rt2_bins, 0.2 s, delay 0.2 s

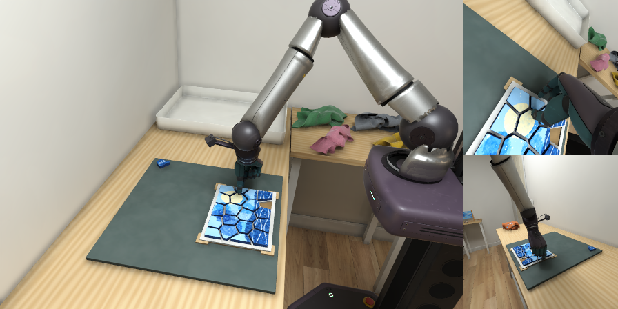R 483 -70 39, 0 16 -99, -4 -99 -16, 18, tips 15 23 124, 15 69 126, 7 44 67, -10 42 59, -22 40 54. Base. Camera 401 736 659, 12 -84 -53, -98 -18 5

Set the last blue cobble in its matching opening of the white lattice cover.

0 128 127 139 128 128 126 207 128 128 128 128 128 128 128 128 128 128 128 128 128 128 129 128 128 128
